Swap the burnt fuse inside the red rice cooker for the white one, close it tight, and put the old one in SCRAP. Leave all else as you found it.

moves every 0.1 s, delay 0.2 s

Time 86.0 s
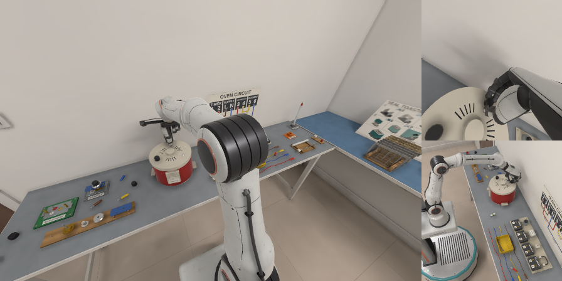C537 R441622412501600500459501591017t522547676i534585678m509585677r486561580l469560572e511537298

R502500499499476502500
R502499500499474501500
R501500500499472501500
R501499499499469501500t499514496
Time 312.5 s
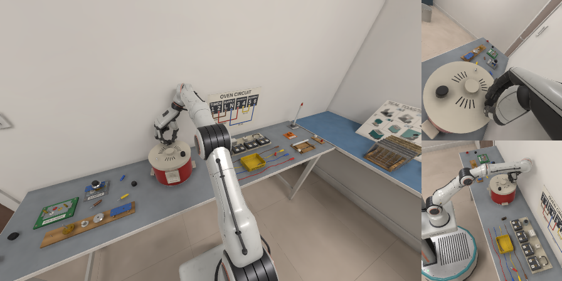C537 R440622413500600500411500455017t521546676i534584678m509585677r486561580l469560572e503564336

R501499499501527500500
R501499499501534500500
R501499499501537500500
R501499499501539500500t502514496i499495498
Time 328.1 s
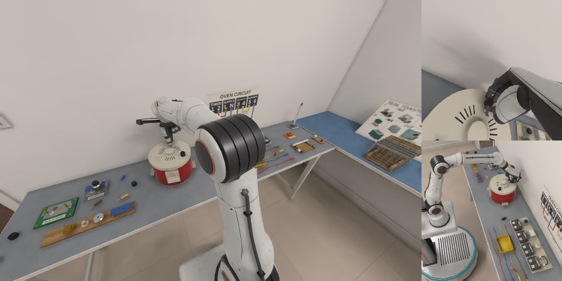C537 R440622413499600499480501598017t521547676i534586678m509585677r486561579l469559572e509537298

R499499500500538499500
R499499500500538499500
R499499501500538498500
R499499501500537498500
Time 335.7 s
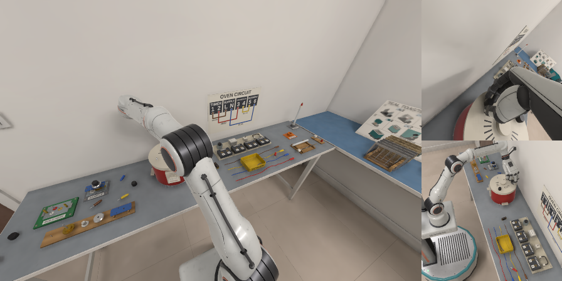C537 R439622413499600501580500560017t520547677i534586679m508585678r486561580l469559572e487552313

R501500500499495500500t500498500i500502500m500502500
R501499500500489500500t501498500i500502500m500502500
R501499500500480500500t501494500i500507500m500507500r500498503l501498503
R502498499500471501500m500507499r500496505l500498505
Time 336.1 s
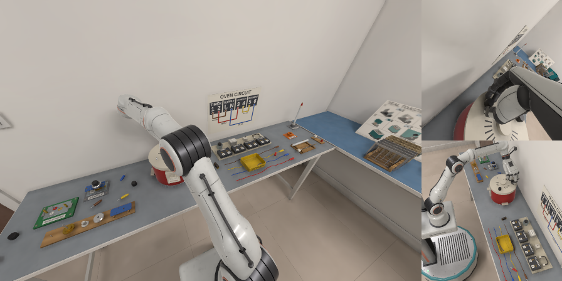C537 R439622413500600500579500561022t520545677i534588679m508587678r486561580l469559572e487552314

R503498499500465501500i499504499m500504499r500497509l501496506
R503498498500463501500t501499499i499500499r500499506l501498507
R502499498500462501500m500499501r500500504l501500505
R502499499501462502500r500500503l500501504
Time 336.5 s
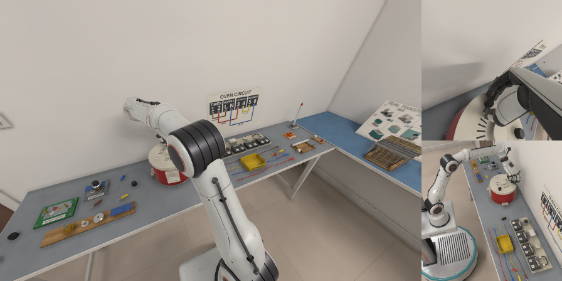C537 R440622413501600499543501590034t521539677i534594678m508594677r486557587l469555578e499542304

R502498499501463502500r500500503l501500503
R502498499500467502500r500500503
R502499499500471502500r500500503
R502499500500474502500l500500501
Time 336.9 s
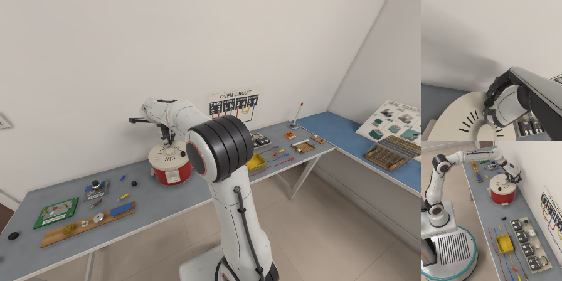C537 R440622413501600499489501599033t521539676i533593678m508594678r486557591l470556584e508537299

R502499500500475502500
R502498500500476502500
R502498499500476501500
R501499500500476501500
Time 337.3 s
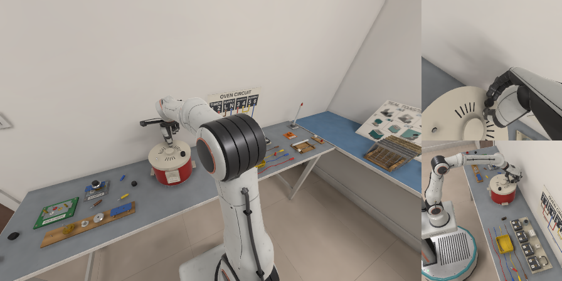C537 R440622413501600500456501590033t521539676i533593678m508593678r486557594l470555585e510537299

R501499500499475501500
R501499500499473502500
R501498499499471502500
R501499500499468501500
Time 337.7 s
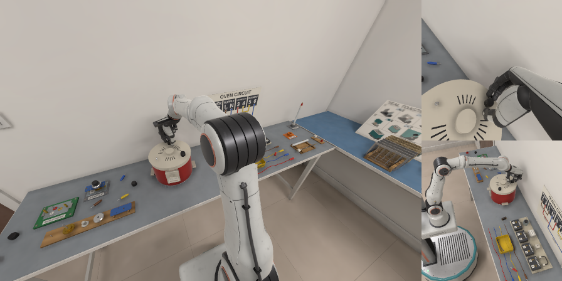C537 R440622413501600500423501564033t521539676i533593678m508593678r486557594l470555585e511539305

R501499500499466501500
R500499500499463501500
R501499500499462501500
R501500500498463501500
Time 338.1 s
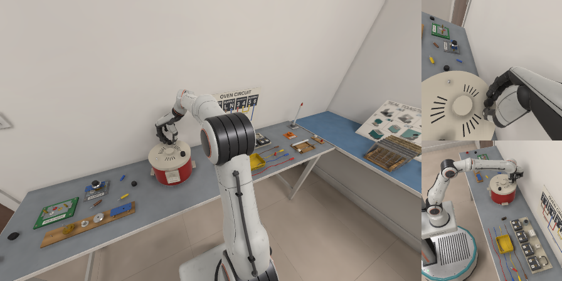C537 R440622413501600501404501527033t521539676i533593678m508593678r486557594l470555585e510544314

R501500500498465501500t500503500i500497500m500495499
R500499500498472500500t500504500i500496500m500494499
R500499499498480500500i500496500
R500500498498490500500t500503500i500496500m500496500
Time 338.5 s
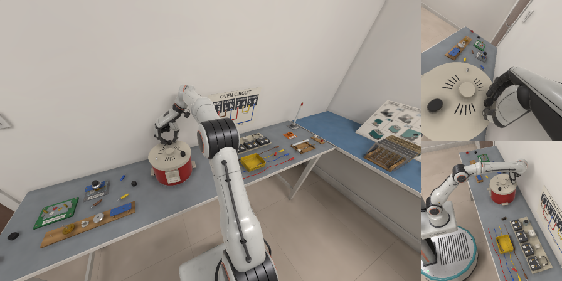C537 R440622414500600502404500473032t521540676i533593678m508592678r486557594l470555585e506556329

R501500499t500503500i500496500m501496500
R501499499499499499500i500496500m501496500
Rt500503500i500501500m500501500
Rt499500500i500499500m500499500
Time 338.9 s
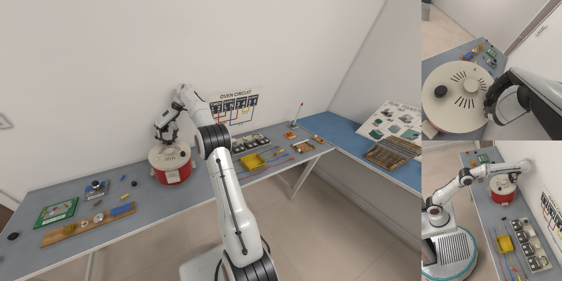C537 R440622413499600501411500455022t522544676i533588678m509586678r486557594l470555585e503564336

Rt500506499i500496499m499497499r500500498l501500498
Rt501512497i499492498m500493498r500500496l501500496
Rt502515496i499491498m500492497r500500496
Rm500493497r500500496l501501496
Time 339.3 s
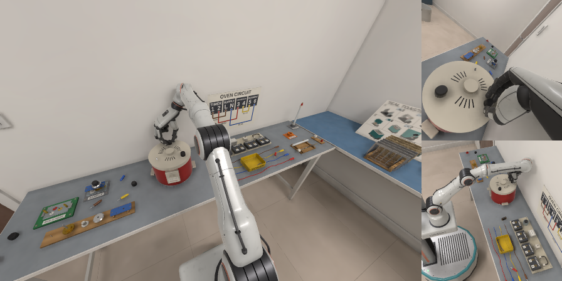C537 R440622414500600500411500455019t521546676i534587678m509585678r486557593l470555584e503565337

Rt501515496i498491498m499492497r500500496l501501496
R501499499500506500500i498492497r500500496
R502499499500514500500r499501496l500501497
R502499499501523500500r499501496l500501497
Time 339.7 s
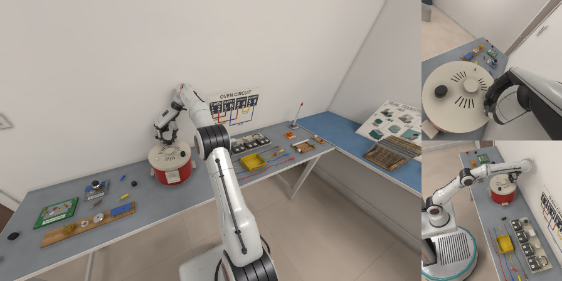C537 R440622413500600500409500458017t521546676i534586678m508584678r486557586l470556578e503563336

R501499498501532500500
R501499498501537500500r500501496l500501497
R501500498501538501500
R501500498502537500500
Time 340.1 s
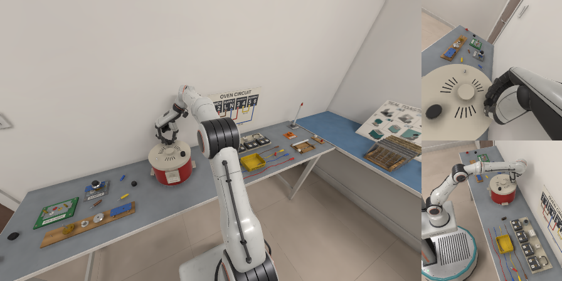C537 R440622413501600499400501500017t520547676i534586678m508584678r486558582l469558574e508550323

R501499498502537500500t503515495r500502499l500501499
R500500498502534500500
R500500498502531500500
R500500498501529499500t503515496r499502499
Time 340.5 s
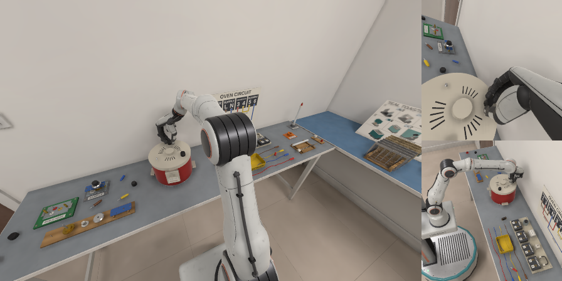C537 R440622413500600499414500552017t521547676i534586678m508584678r486560580l469559573e511540308

R500500498501527499500
R500499498501525499500
R500500498501523499500
R500500498501523499500
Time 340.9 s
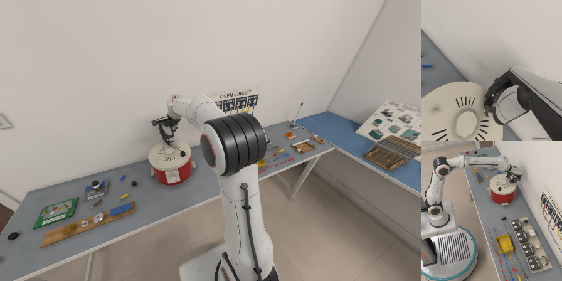C537 R440622413499600499439500579017t521547676i534586678m508583677r486561579l469559572e511538302

R500500498501524499500
R499500498501526499500
R499499499501529499500
R499499499500532499500
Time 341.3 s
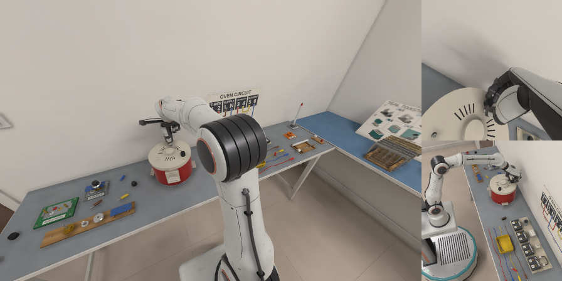C537 R440622413499600499470500595017t521547676i534586678m508583677r485561579l469559572e510537298

R499499499500536498500
R499499500501538498500
R499499500501538498500
R499499500500539499500
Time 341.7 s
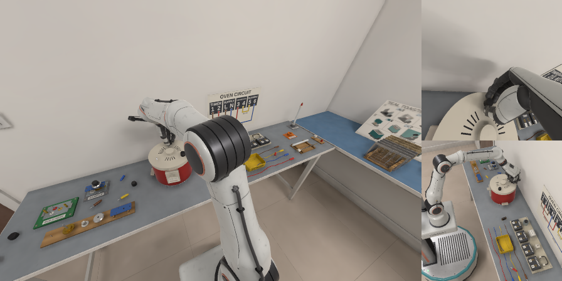C537 R440622413499600500519501598017t521546676i534586678m508583677r485561579l469559572e504539300

R499499500500539499500
R499499500500533499500
R499499500500525499500t503515496m500494498
R499499500499515499500t502507498i499496499m500497499
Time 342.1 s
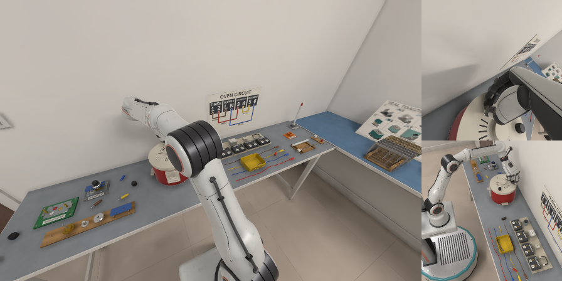C537 R440622413499600501569500572017t521546676i533585678m508583678r485561579l469559572e493546308

Rt501500500i500501500m500499500
Rt501499500m500501500
R500499500500498500500t501498500i500502500m500501499
R500499500500492500500t501498500i500502500m500502499
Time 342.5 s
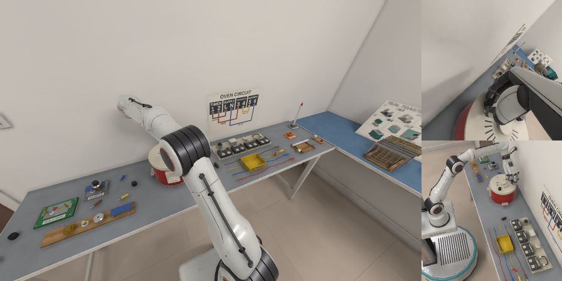C537 R440622413500600500581500558019t520545676i534587678m508585678r485561579l469559572e486553314

R501499500500486500500t500497500i500503500m500503500
R501498500500477500500t500495500i500505500m500508500r500499502l500500503
R502499499500469501500t500497500m501507500r500497509l501497507
R502498498500464501500m501504500r500498506l501498505
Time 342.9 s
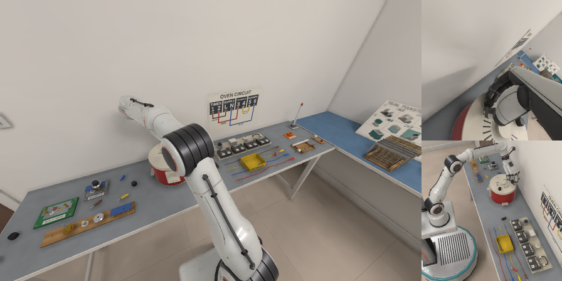C537 R440622413501600500572500570025t521542676i534590678m508588678r485561579l469559572e489551312

R502498498500462501500r501496506l501498507
R502498499500462501500r500497505l501499506
R502499499500462502500l501498504
R502499499500464502500r500500503l501500502
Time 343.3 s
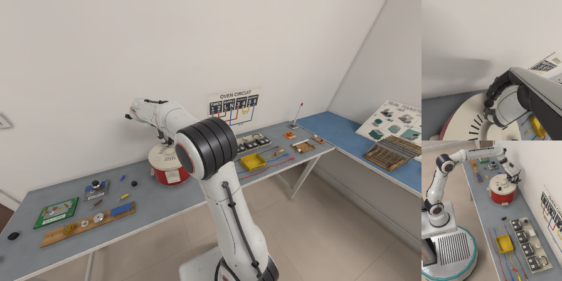C537 R440622413501600499526500597032t521540676i534593678m509594678r486557588l469556581e499542303

R502498499500468502500r500501502l501500501
R502499499500471502500r500501502
R502499499500474502500r500501502
R502499500500476502500
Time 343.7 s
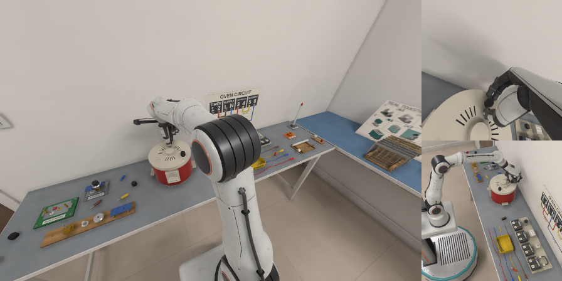C537 R440622413501600499470501595032t521540676i534593678m509594678r486556592l470556584e509537298

R501499500500476502500
R501498500500476502500
R501498500500476501500
R501499500499475501500
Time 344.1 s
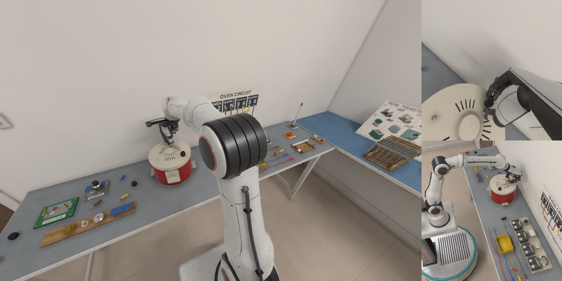C537 R440622413501600500438500579032t521540676i534593678m509594678r486557594l470556584e511537301

R501499500499473502500
R501499500499470502500
R501498499499467501500
R501499500499464501500
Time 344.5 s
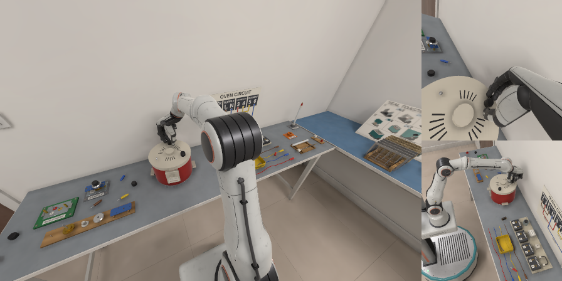C537 R440622413501600501412500548032t521540676i534593678m509594678r486557594l470556584e511541308

R500499500499463501500
R501499500498463501500
R500499500498462501500
R501500500498467501500t501504500i500495500m500495500
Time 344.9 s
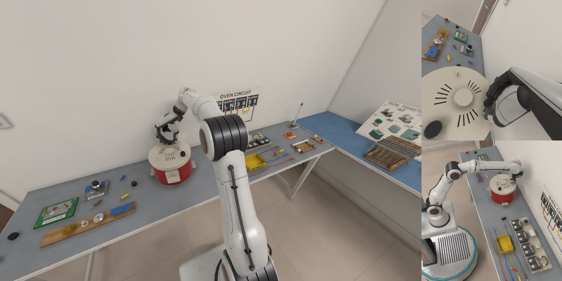C537 R440622414500600502400501495032t521540676i534593678m509594678r486557594l470556584e508550323

R500500499498474500500
R500499499498483500500t500504500i500495500m500495500
Rt500503500i500495500m500495500
R501500499499498499500t500503500i500495500m500495500
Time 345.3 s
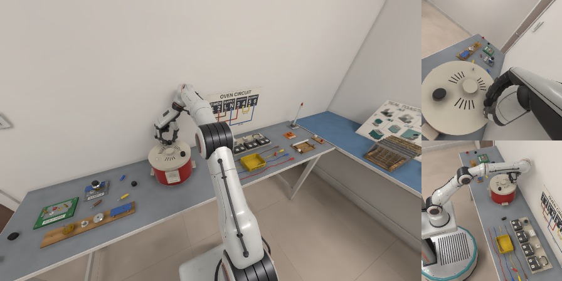C537 R440622414500600501409500459025t521543676i534589678m509589678r486557594l470556584e504561333

Rt500499500i500500499m500495500
Rt500502500i499497499m500499500
Rt501508498i499494498m500498498r500501498l500500498
Rt502515496i499491498m500495497r500500496l500500496
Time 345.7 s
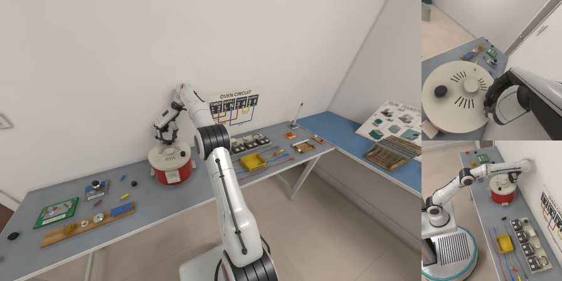C537 R440622414500600500411500455020t521544677i534587678m509585678r486557594l470556584e503564336

Rr500500496l501500496
Rt501510497i499493498m499496498r500500496l501501496
R501499499500504501500r500500496l501501496
R502499498500511500500r500500496
R502499498500521500500m500496499r499501496l500501497
